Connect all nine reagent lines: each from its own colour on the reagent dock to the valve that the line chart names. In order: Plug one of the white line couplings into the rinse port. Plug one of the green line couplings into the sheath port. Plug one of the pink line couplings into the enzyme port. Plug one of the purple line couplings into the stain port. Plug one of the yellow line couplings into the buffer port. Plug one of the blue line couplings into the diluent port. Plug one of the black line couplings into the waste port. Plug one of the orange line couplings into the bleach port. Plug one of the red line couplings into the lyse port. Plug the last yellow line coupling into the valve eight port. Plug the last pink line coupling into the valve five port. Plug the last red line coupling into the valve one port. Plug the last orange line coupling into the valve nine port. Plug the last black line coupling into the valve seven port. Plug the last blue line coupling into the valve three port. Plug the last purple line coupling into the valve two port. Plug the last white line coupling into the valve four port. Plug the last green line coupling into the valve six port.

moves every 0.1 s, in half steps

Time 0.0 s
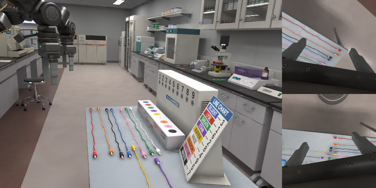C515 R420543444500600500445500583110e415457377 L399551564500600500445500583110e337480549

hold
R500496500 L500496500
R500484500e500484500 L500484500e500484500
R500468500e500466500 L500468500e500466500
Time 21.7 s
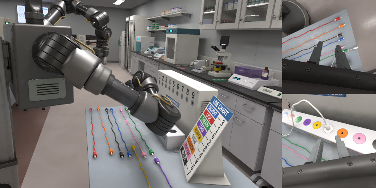C515 R518593529547561563576508436032e519567432 L436555596487599509540497591032e389460601

R513484479503492516500e519476462 L498522508506536502500e505522516
R513484479503492516500e513484454 L501520511508536501500e506520513
R515482480503492516500 L500518513508538501500
R511484478502490513500 L501518511506536500500
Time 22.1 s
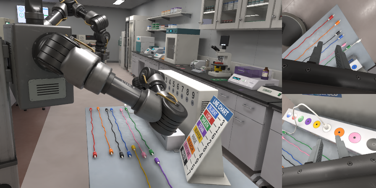C515 R521590524536565567578518440032e522562423 L436559598489598517564494576032e391463603

R509484478500488513500 L501518511506536500500
R507484479498488512500 L503518511508538501500
R504484480497486510500 L503518511508538501500
R500484481496486507500 L503520511506538500500
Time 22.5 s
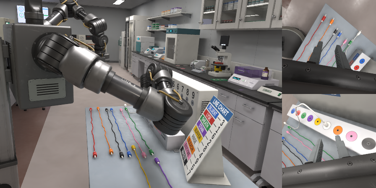C515 R523586520525568569582524447032e524558416 L436563601495597525583490555032e391465604

R498484480494486506500 L501520511506538500500
R494484479494484506500e513466481 L501518511508536501500
R496486480492484506500e514460482 L503518511508536502500
R495488482491484503500e514460488 L503518509507536504500e496526518
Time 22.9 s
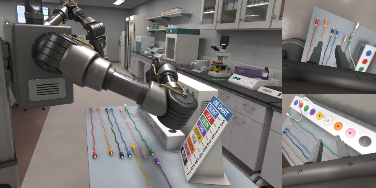C515 R522583515514572568586526456032e527551412 L436567603501595530595489530032e391468606

R495490482489486503500e514460496 L503518509506536506500
R494492485489486503500e512460502 L501518511506536506500
R496492486487488502500e511464504 L501516511506536508500
R496494486485488499500e511464510 L501516509507536511500
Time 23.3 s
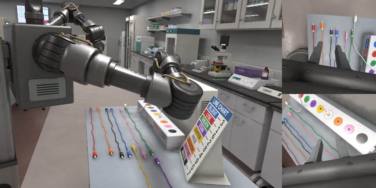C515 R521581512506578563590523462032e530543412 L437571605505594534600494502032e391472609

R497496489485490499500e512458514 L501516509507536511500
R499500489484490499500e512454514 L501516509506536513500
R499500491484490499500e511450518 L501516509506536513500
R496498492484490499500e510450522 L501516509505536510500
